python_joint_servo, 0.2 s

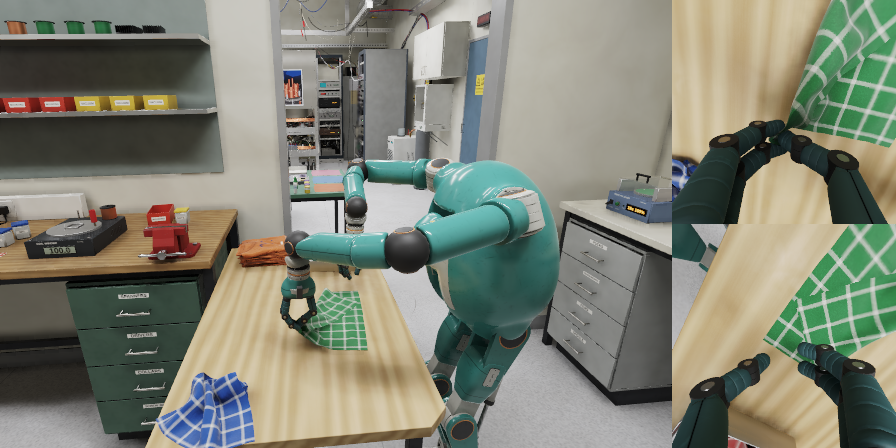R joints 84 58 -82 124 78 -76 49, 370 -134 84, 7 3 -100, 81 58 7, 30, tips 0 -24 146, 12 23 147, -12 23 147. L joints 86 42 -78 72 -93 78 -129, 564 145 78, 5 -1 -100, -100 -5 -5, 0, tips 0 2 141, 12 -7 144, -12 -2 143. Torso joints 480. Base. Camera 564 1052 668, -11 -94 -32, -99 12 -2
right.servo_j([1.465, 1.018, -1.426, 2.162, 1.360, -1.328, 0.858])
right.gripper.move(0.030)
right.move_thumb(0.000, -0.024, 0.146)
right.move_index(0.012, 0.023, 0.147)
right.move_middle(-0.012, 0.023, 0.147)
left.servo_j([1.506, 0.735, -1.364, 1.265, -1.621, 1.358, -2.253])
left.gripper.move(0.000)
left.move_thumb(0.000, 0.002, 0.141)
left.move_index(0.012, -0.007, 0.144)
left.move_middle(-0.012, -0.002, 0.143)
torso.move(0.480)
base.move(0.000, 0.000, 0.000)

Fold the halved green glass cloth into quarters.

right.servo_j([1.472, 1.008, -1.432, 2.144, 1.382, -1.326, 0.711])
right.move_middle(-0.012, 0.022, 0.147)
left.servo_j([1.492, 0.691, -1.374, 1.184, -1.655, 1.311, -2.255])
left.move_thumb(0.000, -0.017, 0.128)
left.move_index(0.012, 0.013, 0.134)
left.move_middle(-0.012, 0.012, 0.135)
